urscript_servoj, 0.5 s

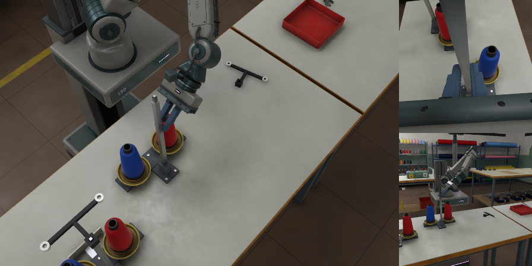R joints -66 43 -80 125 -10 38 -90, 450 -135 273, 1 -76 -65, -100 -1 0, 13. Torso joints 536. Base. Camera 941 -523 1264, -35 38 -86, 73 68 0
servoj([-1.1556, 0.7516, -1.3953, 2.1822, -0.1831, 0.6599, -1.5633])
rq_move(224)
set_torso([0.536])
set_base([0.000, 0.000, 0.0000])

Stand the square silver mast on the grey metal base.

servoj([-1.1353, 0.7712, -1.3647, 2.1955, -0.1740, 0.6299, -1.5478])
rq_move(255)
set_base([0.000, 0.000, -0.0001])
